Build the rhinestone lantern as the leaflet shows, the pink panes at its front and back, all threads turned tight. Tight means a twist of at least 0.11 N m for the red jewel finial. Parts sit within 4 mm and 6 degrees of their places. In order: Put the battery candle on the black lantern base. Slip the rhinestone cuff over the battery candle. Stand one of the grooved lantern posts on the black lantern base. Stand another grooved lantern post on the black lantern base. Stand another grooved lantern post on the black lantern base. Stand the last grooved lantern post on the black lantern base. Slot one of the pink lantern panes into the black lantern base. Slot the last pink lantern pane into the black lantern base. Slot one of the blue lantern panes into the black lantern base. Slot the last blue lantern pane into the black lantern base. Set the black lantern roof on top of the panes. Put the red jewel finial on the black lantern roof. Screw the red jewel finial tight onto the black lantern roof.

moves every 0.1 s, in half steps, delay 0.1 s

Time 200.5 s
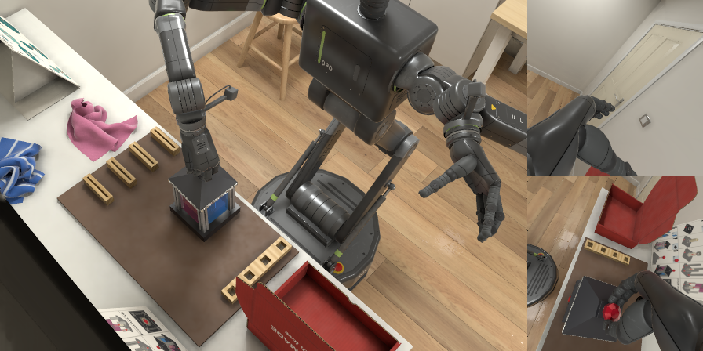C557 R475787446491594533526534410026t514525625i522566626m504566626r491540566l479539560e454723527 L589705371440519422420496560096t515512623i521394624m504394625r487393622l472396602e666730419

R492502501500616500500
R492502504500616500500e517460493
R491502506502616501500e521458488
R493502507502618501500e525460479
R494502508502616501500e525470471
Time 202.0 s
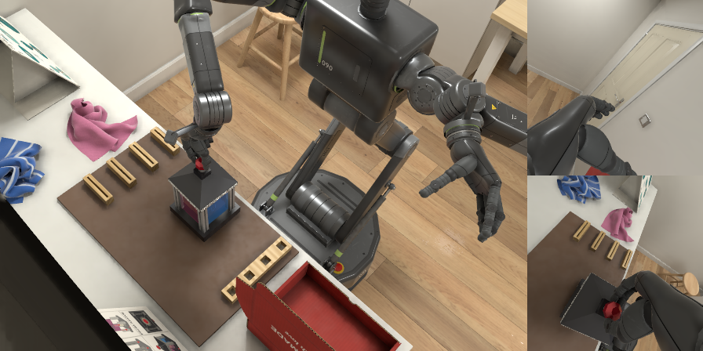C557 R474787447519594471446534577027t515527625i520569626m504568625r491540566l479539560e468707513 L589705370440519422420496560096t515512623i521394624m504394625r487393622l472396602e666729419

hold
hold
R500502503501500498500t500501499i500498499m500499499
Rt500501500i500499500m500500499
Rt500501500i500501500m500501500
Rt500501500i500502500m500502501
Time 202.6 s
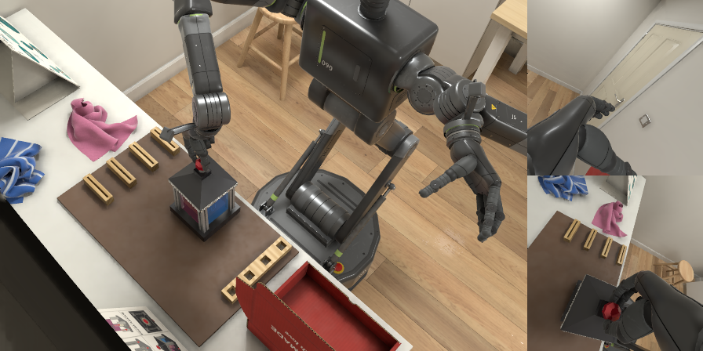C557 R474787447518594471450534580028t514524625i521568626m504567625r491540566l479539560e468707513 L589705370440519422420496560096t515512623i521394624m504394625r487393622l472396602e666729419

Rt500499500i500503500m500503501
R500498500500496500500t500498500i499503500m500503500
R498496499502476501500t501494500i500505500m500505500
R498496499502448501500t501491499i501508499m501509499
R497498498503416502500t500494499i502506499m502506499e496496512
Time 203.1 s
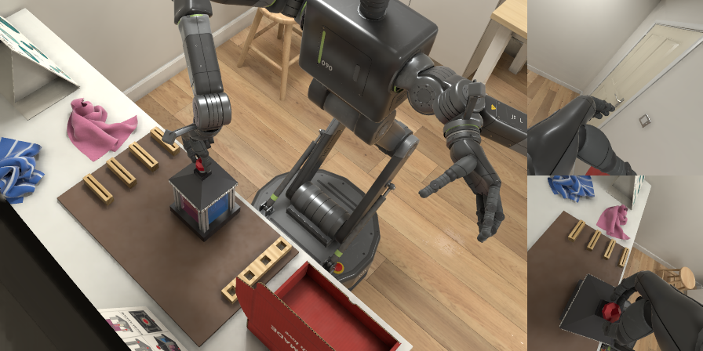C557 R474787447522594475436533570041t515519625i521575626m504574626r491540566l479539560e467707514 L589705370440519422420496560096t515512623i521394624m504394625r487393622l472396602e666729419

R496498495502394504500i502503500
R497498493503384507500
R501498496500382507500i501499500m501500500e481502531
R503498495500378507500
R503498495498378506500e474510543
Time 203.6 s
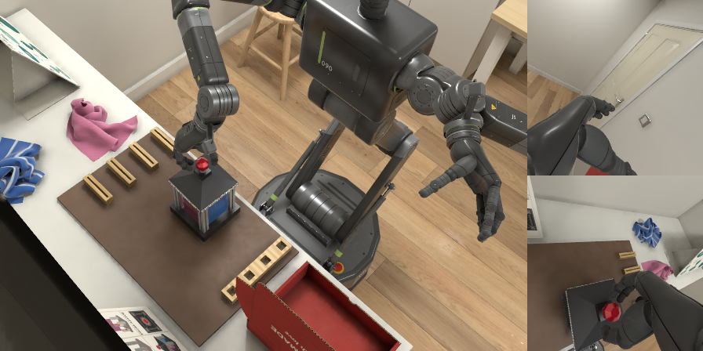C557 R474787446528596505406528482046t515516624i524577625m506577625r491540566l479539560e463708521 L589705370440519422420496561096t515512623i521394624m504394625r487393622l472396602e666729419

R504500498495380507500
R504498501494380505500e468526548
R504498501495384504500
R504498501493390503500
R503500502494392501500e472546532
